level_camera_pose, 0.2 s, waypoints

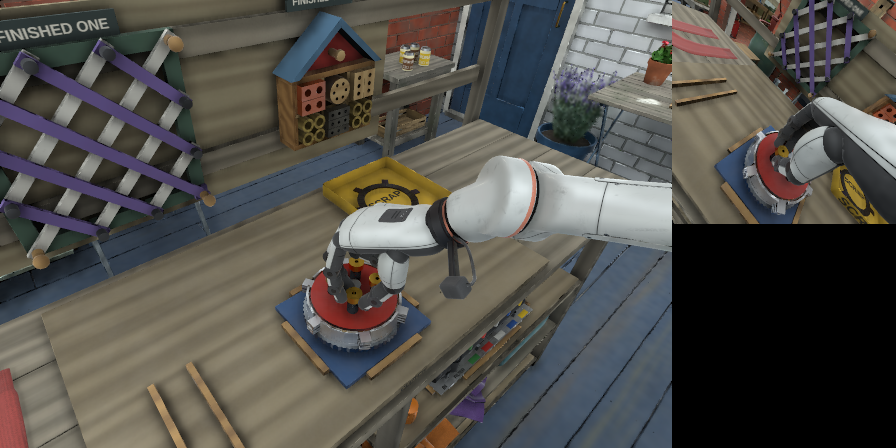R 45 491 433, -14 99 7, -86 -15 49, 15, tips 22 49 175, 33 85 178, 7 86 178, -14 57 87, -30 57 78. Base. Camera 614, 2 63 78, 100 -3 0
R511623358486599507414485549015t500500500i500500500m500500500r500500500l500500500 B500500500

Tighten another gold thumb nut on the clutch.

R511623358486599506412485545001t501518494i498490497m500489496r499501496l500501497
